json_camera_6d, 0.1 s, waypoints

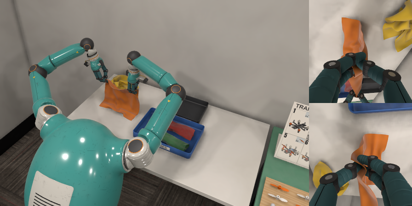R -114 -69 1659, -5 67 74, -44 65 -62, 0, tips 0 -4 146, 12 2 146, -12 4 147. L -281 -132 1697, 31 74 59, 38 -67 64, 0, tips 0 1 144, 12 2 145, -12 -3 147. Base. Camera 1163, 5 -77 -64
{"right": {"position": [-0.114, -0.069, 1.659], "rotation": [0.898, 0.354, -0.260, -0.437, 0.653, -0.619], "gripper": 0.000, "thumb": [0.000, -0.004, 0.146], "index": [0.012, 0.002, 0.146], "middle": [-0.012, 0.004, 0.147]}, "left": {"position": [-0.281, -0.132, 1.697], "rotation": [-0.871, -0.026, 0.491, 0.381, -0.667, 0.640], "gripper": 0.000, "thumb": [0.000, 0.001, 0.144], "index": [0.012, 0.002, 0.145], "middle": [-0.012, -0.003, 0.147]}, "base": [0.000, 0.000, 0.000]}

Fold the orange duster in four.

{"right": {"position": [-0.105, -0.066, 1.690], "rotation": [0.899, 0.352, -0.262, -0.436, 0.653, -0.620], "gripper": 0.000, "thumb": [0.000, 0.023, 0.128], "index": [0.012, -0.018, 0.135], "middle": [-0.012, -0.018, 0.134]}, "left": {"position": [-0.273, -0.129, 1.728], "rotation": [-0.868, -0.021, 0.497, 0.378, -0.678, 0.631], "gripper": 0.000, "thumb": [0.000, -0.021, 0.129], "index": [0.012, 0.019, 0.136], "middle": [-0.012, 0.018, 0.135]}, "base": [0.000, -0.001, 0.000]}
